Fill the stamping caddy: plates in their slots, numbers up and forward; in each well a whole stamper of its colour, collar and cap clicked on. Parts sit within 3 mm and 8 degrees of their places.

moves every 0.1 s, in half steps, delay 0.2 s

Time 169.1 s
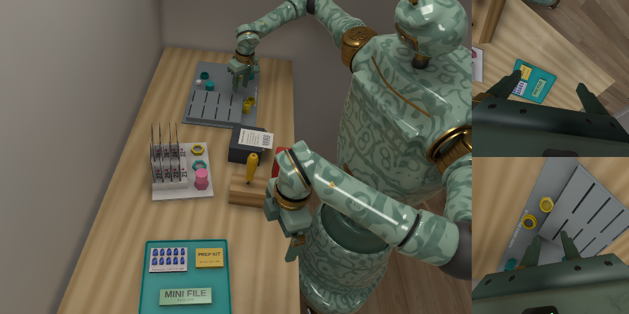C547 R521719553497600499418497443040e584643582 L536673357499600500530500405110e600628326

R531512603500528494500
R532512602499526496500e536494506
R529510592500522497500e530496504
R525510581502516499500e518500503
R518510561502508499500
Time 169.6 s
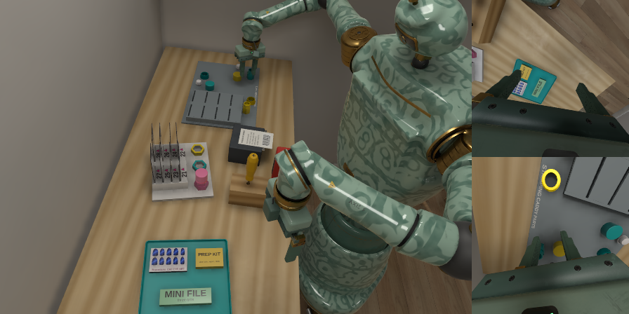C547 R529722580501600498406500465040e595639584 L536673357499600500530500405110e600628326

R512506542500504500500
R508504528
R506502519
hold
hold
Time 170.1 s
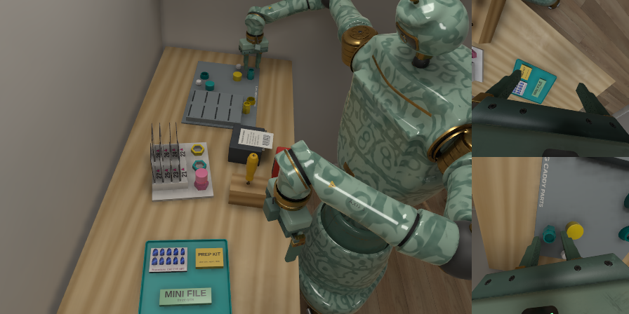C547 R531724590501600498405500468040e598639584 L536673357500600500530500405110e600628326

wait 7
R500500500
hold
hold
R500506500500508500500
R501512502500516500500
R500514503500518500500
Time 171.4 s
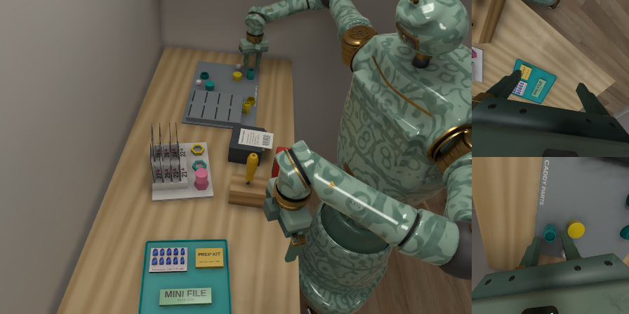C547 R531724590501600498405500469040e597640584 L536673357499600500530500405110e600628326

R500518503502516499500
R501528502502510499500
R503534500500504500500
R502522499
hold
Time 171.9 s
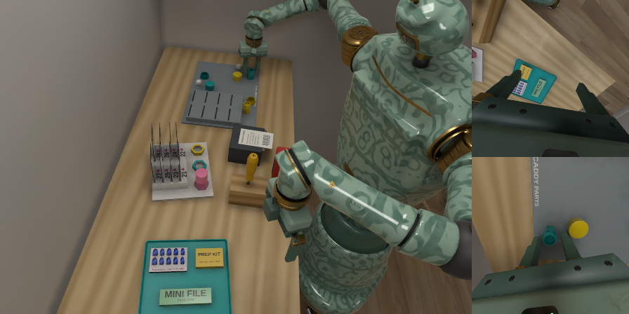C547 R531731590502600499402501482040e594641584 L536673357499600500530500405110e600628326

hold
R501498502500500500460
hold
R500500500
hold
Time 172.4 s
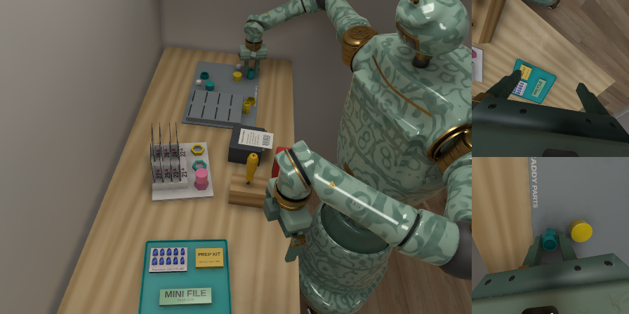C547 R531732590502600498402501482028e594641584 L536673357499600500530500405110e600628326

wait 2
R500480497
R496460493
R493452477500496500500
R486454459500490500500
R476460436500484500500e494504500
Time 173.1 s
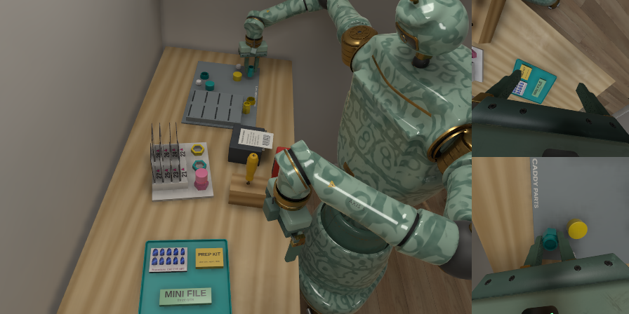C547 R531725588501600499402501481028e596639584 L536673357499600500530500405110e600628326

R468466414498480501500
R465472404498476501500
R465478401499472498500
R464484399499468498500
R462486398498464501500
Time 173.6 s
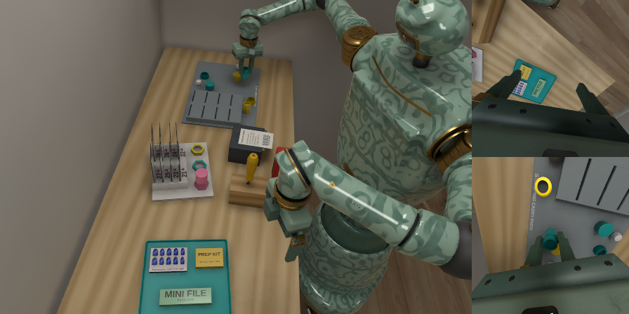C547 R521716562502600499409501458028e589641583 L536673357499600500530500405110e600628326

R465486398498464501500
R465486401498464501500
R465488404498462501500
R466488405500462500500
R466488405500462500500
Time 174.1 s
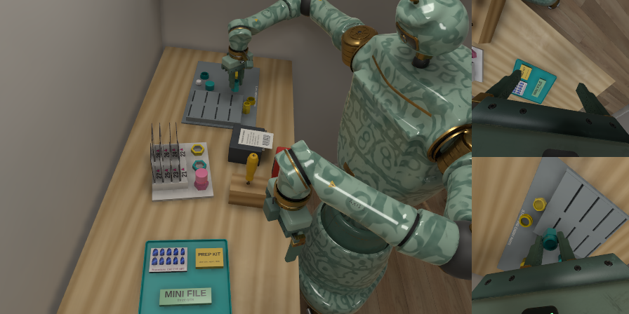C547 R512712535502600499430500429028e572646578 L536673357499600500530500405110e600628326

R467490407498464501500
R467492407498464501500
R467490407498462501500
R466492405498462501500e431502438
R466494402500462503500
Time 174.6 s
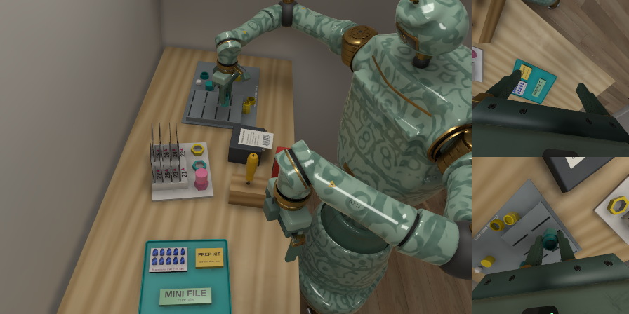C547 R503710511502600499456500410028e552651565 L536673357499600500530500405110e600628326

R465494401500464503500
R465496398500466500500
R467502397500466500500
R468510398500468503500
R471522401498470504500
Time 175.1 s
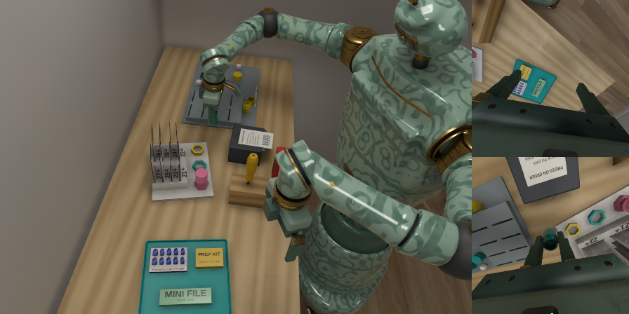C547 R494709483502600500489500401028e535651542 L536673357499600500530500405110e600628326

R473532404498474501500
R481542419498480501500
R488548437498484501500
R493544461498490501500
R497536481
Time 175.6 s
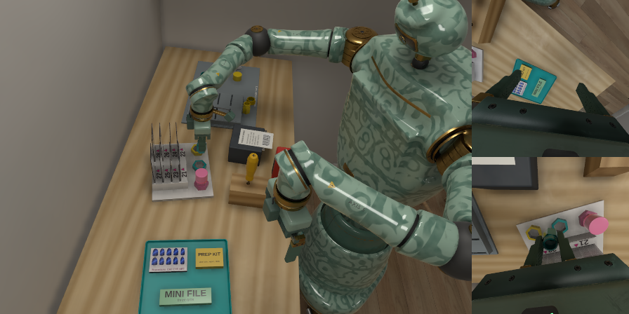C547 R488719459502600499512499401028e528656519 L536673357500600500530500405110e600628326

R500528494
R500520500
R501510502
hold
hold
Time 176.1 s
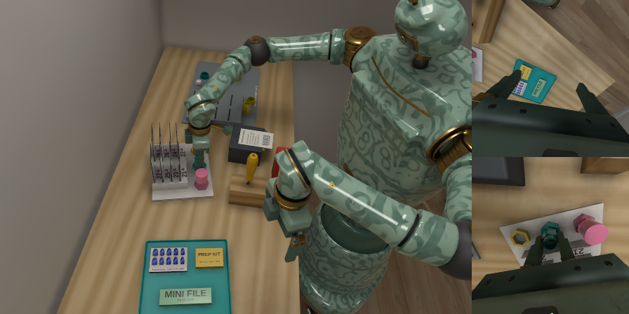C547 R487726456501600499513499401028e528660516 L536673357499600500530500405110e600628326

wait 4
R500502500498498501500
R500506497
R500510497
R502510499
R501514502
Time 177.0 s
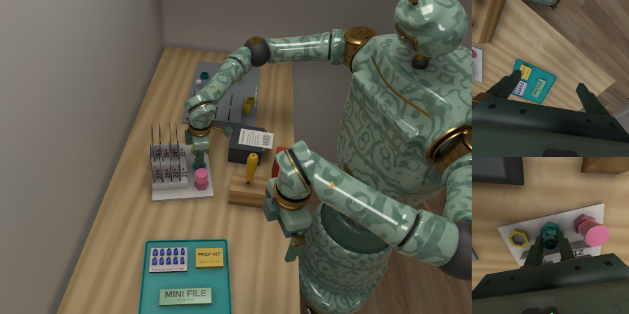C547 R487727456501600498514498401028e528660515 L536673357499600500530500405110e600628326

R501522502
R500518500
R500508500
R500506500
hold
